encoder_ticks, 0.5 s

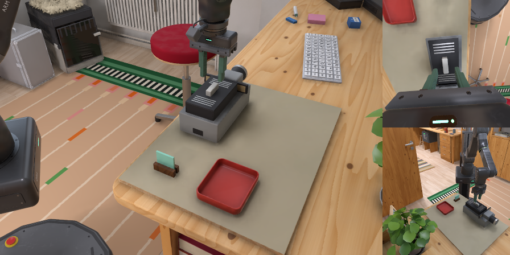R joints -10 47 69 0 64 -33, 652 29 173, 0 0 -100, -68 73 0, 42. Torso joints 456. Base. Camera 366 -717 642, 22 74 -63, 95 -30 -2
1938,2582,2830,2044,2779,1674,42,456,0,0,2048

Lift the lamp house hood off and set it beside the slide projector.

1941,2611,2853,2043,2723,1672,2,456,0,0,2048
